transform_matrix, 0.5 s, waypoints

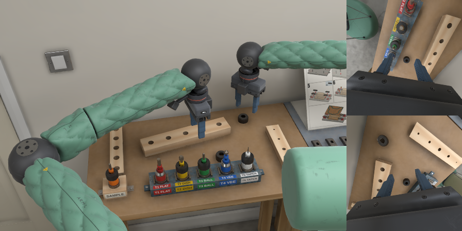R 817 -227 169, -1 0 -100, -85 -53 0, 57. L 724 -3 214, 0 0 -100, 100 -1 0, 58. Base. Camera -167 324 1041, 75 -21 -63, -32 -95 -7
right matrix: 0.527 -0.850 -0.006 0.817 -0.850 -0.527 0.004 -0.227 -0.007 0.003 -1.000 0.169; gripper: 0.057
left matrix: 0.012 1.000 -0.003 0.724 1.000 -0.012 0.004 -0.003 0.004 -0.003 -1.000 0.214; gripper: 0.058
base: 0.000 0.000 0.000

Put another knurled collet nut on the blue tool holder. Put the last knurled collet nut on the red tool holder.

right matrix: 0.816 -0.578 -0.006 0.886 -0.578 -0.816 0.002 -0.259 -0.006 0.001 -1.000 0.125
left matrix: 0.377 0.926 0.005 0.749 0.926 -0.378 0.001 -0.074 0.003 0.004 -1.000 0.188
